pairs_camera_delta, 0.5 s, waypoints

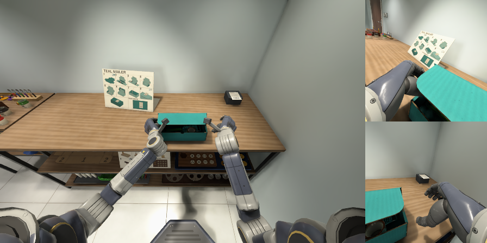R 191 20 657, -15 15 98, 67 -72 21, 65, tips 15 7 124, 21 87 125, 4 87 125, -13 87 122, -27 89 109. L -141 4 726, 27 -15 95, 85 50 -16, 1, tips 17 -40 124, 21 -58 126, 4 -53 123, -12 -54 121, -28 -52 109. Base. Head 0 45. Camera 640, 0 -71 -70

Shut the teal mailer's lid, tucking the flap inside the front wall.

R: position x=-12 y=-52 z=-30 rotation rx=-17.8 ry=+8.6 rz=-24.3 grip=+1 thumb thumb_x=+0 thumb_y=+0 thumb_z=+0 index index_x=-1 index_y=+0 index_z=+0 middle middle_x=+0 middle_y=+0 middle_z=+0 ring ring_x=+0 ring_y=+0 ring_z=+0 little little_x=+0 little_y=-1 little_z=+0 | L: position x=+0 y=+1 z=+0 rotation rx=-0.2 ry=+0.2 rz=+0.2 grip=-1 thumb thumb_x=-5 thumb_y=-10 thumb_z=-4 index index_x=-1 index_y=+11 index_z=-4 middle middle_x=+0 middle_y=+0 middle_z=+0 ring ring_x=+0 ring_y=+0 ring_z=+0 little little_x=+0 little_y=+0 little_z=+0 | base forward=+0 left=+0 turn_left=+0.0 | head pan=+0.1 tilt=+0.0
